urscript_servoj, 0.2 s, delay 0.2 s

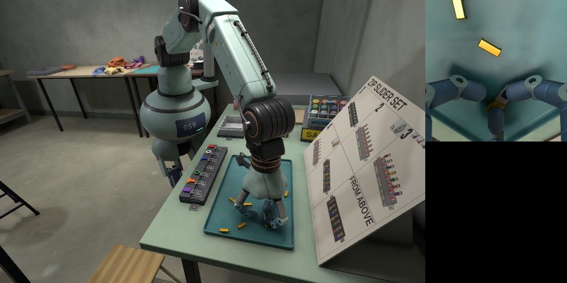R joints 10 58 65 1 49 -67, 611 -115 10, 0 0 -100, 56 83 0, 24, tips 0 -20 133, 17 10 133, -17 10 133. Torso joints 288. Base. Camera 878 -403 433, -75 46 -48, 56 82 -8
servoj([0.1770, 1.0167, 1.1430, 0.0233, 0.8595, -1.1619])
rq_move(211)
set_thumb([0.000, -0.020, 0.133])
set_index([0.017, 0.010, 0.133])
set_middle([-0.017, 0.010, 0.133])
set_torso([0.288])
set_base([0.000, 0.000, 0.0000])

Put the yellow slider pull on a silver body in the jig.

servoj([0.1761, 1.0141, 1.1517, 0.0231, 0.8573, -1.1614])
set_index([0.018, 0.010, 0.133])
set_middle([-0.018, 0.011, 0.134])
set_base([0.000, 0.000, -0.0002])
